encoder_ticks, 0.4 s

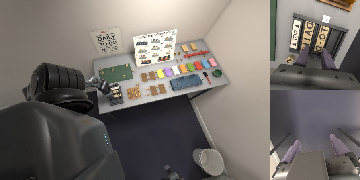R joints -23 13 -13 121 54 -99 -36, 275 -281 971, 0 0 -100, 0 -100 0, 94. L joints -51 24 18 106 -40 -42 -146, 113 416 855, 10 -1 -100, -10 -99 0, 40. Torso joints 647. Base. Head 66 69. Camera 183 51 1754, 15 33 -93, 91 -41 0
1789,2200,1903,3420,2657,923,1636,94,1463,2323,2250,3251,1591,1569,389,40,647,0,0,2048,2798,2830

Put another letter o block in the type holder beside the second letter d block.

1790,2202,1902,3421,2657,922,1638,94,1575,2277,2389,3157,1457,1513,678,46,647,0,0,2048,2798,2830
